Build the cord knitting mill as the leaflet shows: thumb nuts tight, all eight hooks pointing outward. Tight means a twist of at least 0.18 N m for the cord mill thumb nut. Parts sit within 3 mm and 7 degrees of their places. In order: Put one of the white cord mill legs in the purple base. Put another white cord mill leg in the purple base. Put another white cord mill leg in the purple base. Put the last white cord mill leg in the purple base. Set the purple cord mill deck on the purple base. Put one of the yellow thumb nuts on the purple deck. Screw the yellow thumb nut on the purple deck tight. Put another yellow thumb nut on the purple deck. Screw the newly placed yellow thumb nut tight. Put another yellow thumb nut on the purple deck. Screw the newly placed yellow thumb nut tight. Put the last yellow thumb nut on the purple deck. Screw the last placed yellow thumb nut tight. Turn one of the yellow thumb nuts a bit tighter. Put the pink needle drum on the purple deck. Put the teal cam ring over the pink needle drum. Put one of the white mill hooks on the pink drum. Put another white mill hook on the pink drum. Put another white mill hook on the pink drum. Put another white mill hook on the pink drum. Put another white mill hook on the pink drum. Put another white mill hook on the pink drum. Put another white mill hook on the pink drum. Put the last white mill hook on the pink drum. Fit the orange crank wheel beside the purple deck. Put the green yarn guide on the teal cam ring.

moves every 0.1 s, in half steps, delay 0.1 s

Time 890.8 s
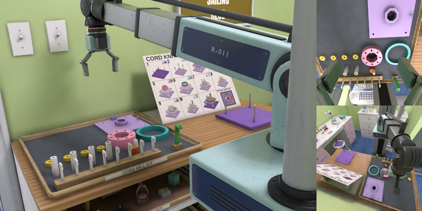C516 R445542515500600500585500553096e462491497

hold
B500499503
B500497510
B500494519
B500490530
B500486539
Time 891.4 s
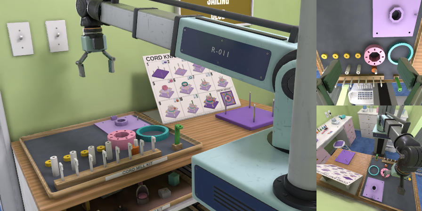C516 R441542510500600500583500556096e460491495

B499483548
B498480556
B498477564
B497475570
B494473575
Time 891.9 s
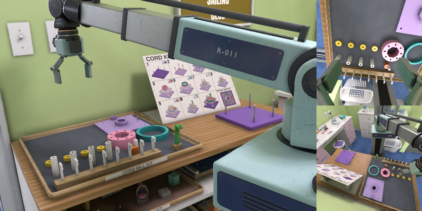C516 R425542483500600500568500573096e446491471

B492472579
B491471582
B489471584
B487472584
B486473583
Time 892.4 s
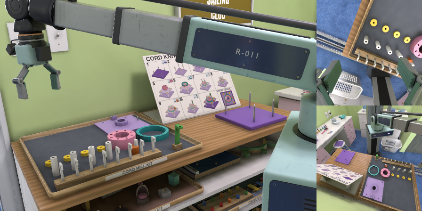C516 R416542439500600500543500590096e439491433

B484474580
B483477577
B484479573
B485482567
B485485560
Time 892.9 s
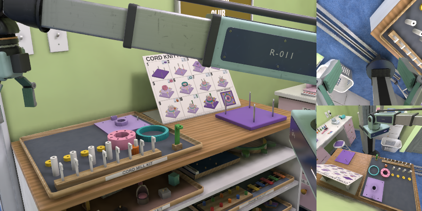C516 R421542399500600500520500598096e444491403

B486488552
B488491544
B491493534
B494495525
B496497515
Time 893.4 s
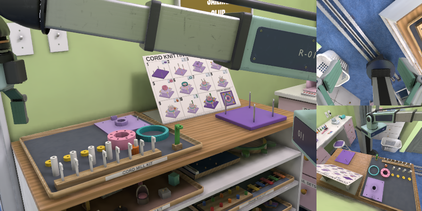C516 R431542371500600500502500600096e455491375

hold
hold
hold
hold
R505504518500500500460
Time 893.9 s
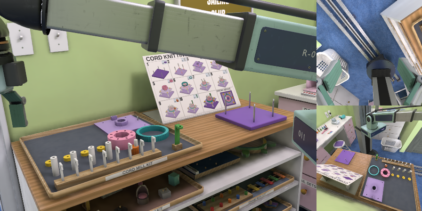C516 R432542369500600500502500600096e456491374

R510508541500500500460
R520516578500500500460
R528522607
R533528629500500500460
R537530640500500500474
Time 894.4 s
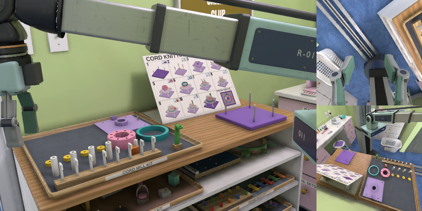C516 R436545385500600500501500600056e460494388

R538532646
R538532648
R538532648
R538530648
R538532648
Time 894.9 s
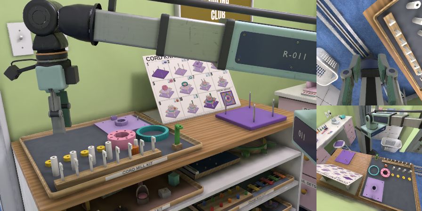C516 R443552415500600499501501600032e468500414

R538532648
R540532648
R538530646
R537530642
R534530634
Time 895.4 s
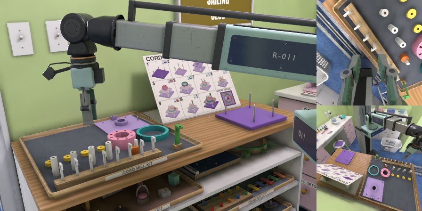C516 R451558443500600499501501600032e474504434

R531530617
R526532595
R518536564
R510536539
R505526518
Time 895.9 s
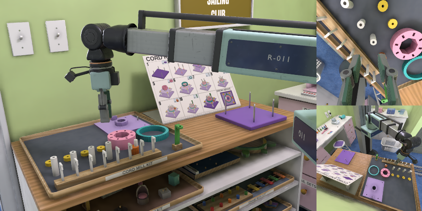C516 R456565463500600499501501600032e479510454

hold
R500504502
hold
hold
R498516500
R496536501
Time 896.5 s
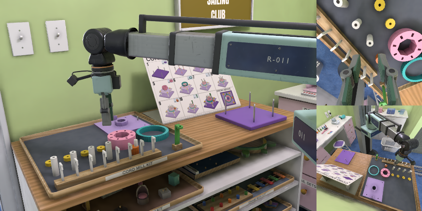C516 R457567465500600500501500600032e480513456

R492566501
R488584504
R490592503
R494586503
R498568500
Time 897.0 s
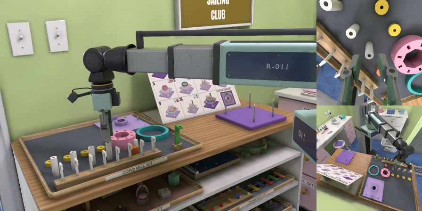C516 R455582465500600500501500600032e478523456

R500550500
R500528500
R500514500
hold
hold
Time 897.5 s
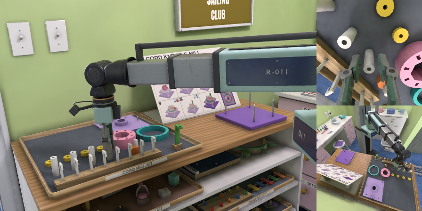C516 R455590465500600500501500600032e478532456

hold
R500500500500500500468
hold
hold
hold
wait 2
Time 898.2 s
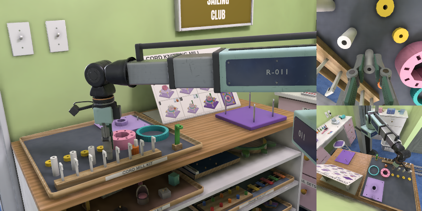C516 R455590465500600500501500600017e478532456

R500488500
R500468500
R500438500
R504408501
R520400511
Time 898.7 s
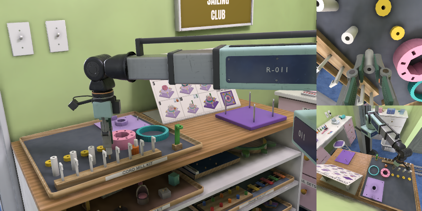C516 R455582466500600500501500600017e478525456

R548414525
R581442545
R612468562
R632484575
R642490582
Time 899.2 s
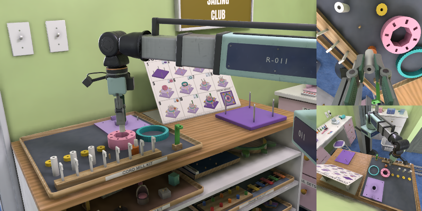C516 R468570473500600500501500600017e488515461

R644492586
R644492588
R643492590
R643492592
R641492594
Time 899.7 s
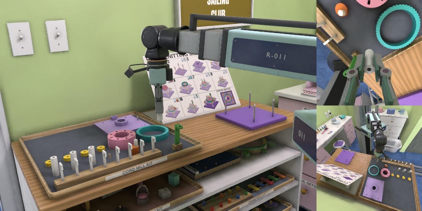C516 R498568491499600499501501600017e515514474

R640492597
R638492599
R636492601
R635492603
R635492603
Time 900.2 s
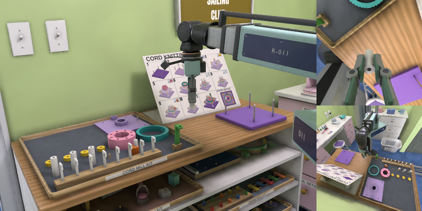C516 R530566513499600499501501600017e544512493

R633492606
R631492608
R629492610
R630492612
R628492615
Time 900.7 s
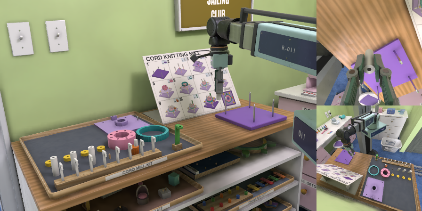C516 R554564532499600499501501600017e562511508

R626492617
R622492617
R620492616
R609496607
R595500593
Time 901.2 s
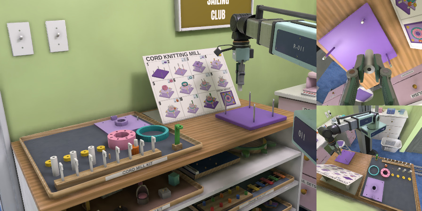C516 R580563556499600500501501600017e582509529

R571510572
R545524548
R524526527
R512520510
R505508503
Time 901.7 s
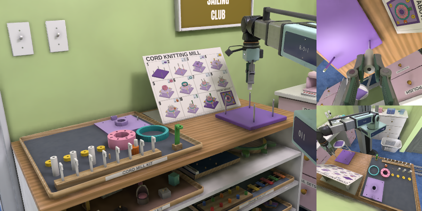C516 R592566568500600500501500600017e594511543

hold
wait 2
R500508500
R500516500
R500524500
R500530500
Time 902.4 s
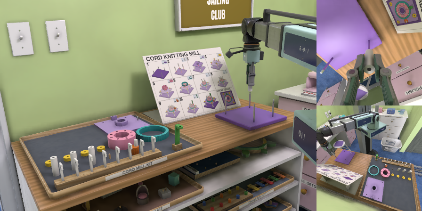C516 R592568568500600500501500600017e594513543

R500546500
R500562500
R500576500
R500576500
R500562500
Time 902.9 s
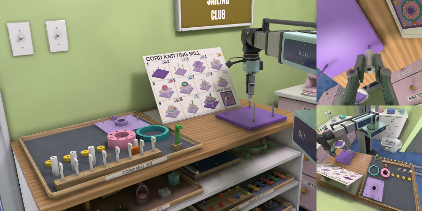C516 R592581568500600500501500600017e594524543

R500544500
R500524500
hold
hold
hold
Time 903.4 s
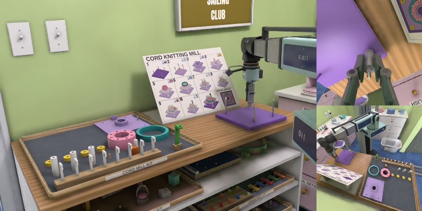C516 R592587568500600500501500600017e594529543

R500500500500500500515
hold
hold
hold
R500496500
R500480500
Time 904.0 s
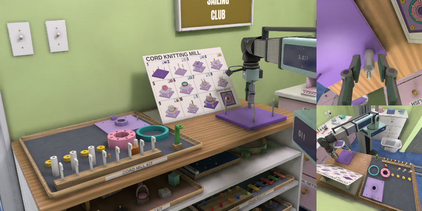C516 R592587568500600500501500600032e594529543

R500458500
R500434500
R498416498
R486408490
R468412476
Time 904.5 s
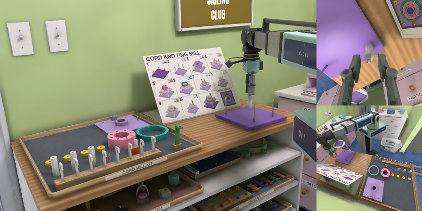C516 R592576568500600500501500600032e594522543

R441438454
R414468436
R391492419
R379502409
R373506404
